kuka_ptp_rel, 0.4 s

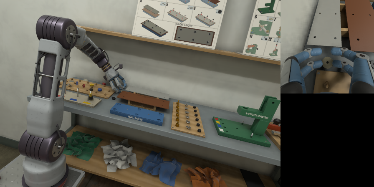R joints -2 9 107 -48 69 -164, 767 -162 9, 6 -70 -72, -100 -9 0, 20, tips 18 -20 129, 18 16 129, -18 21 131, -18 -20 131. Torso joints 52. Base. Camera -172 -417 379, 92 14 -36, 21 -97 15

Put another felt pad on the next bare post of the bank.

PTP_REL {A1 -1.60, A2 -3.40, A3 0.90, A4 0.73, A5 2.74, A6 -1.49}
GRIP(17.8)
